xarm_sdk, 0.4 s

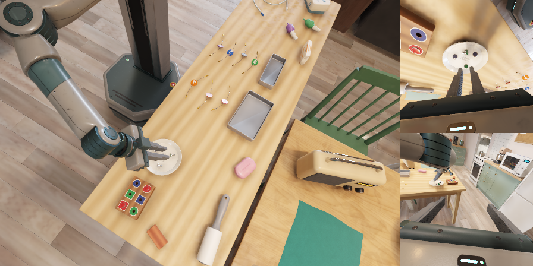R 546 -31 275, 46 80 -39, 88 -48 7, 128. L 525 561 54, -41 40 -82, -70 -72 0, 21. Camera 700 726 802, -38 -12 -92, -50 86 10
right.set_servo_cartesian([545.9, -31.0, 275.2, 169.2, -66.6, 71.4])
right.set_gripper_position(850)
left.set_servo_cartesian([524.9, 561.1, 53.5, -179.8, 34.6, -44.0])
left.set_gripper_position(138)

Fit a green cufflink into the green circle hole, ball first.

right.set_servo_cartesian([545.8, -31.2, 275.4, 169.0, -66.6, 71.6])
left.set_servo_cartesian([519.6, 566.2, 44.4, -180.1, 34.9, -44.1])
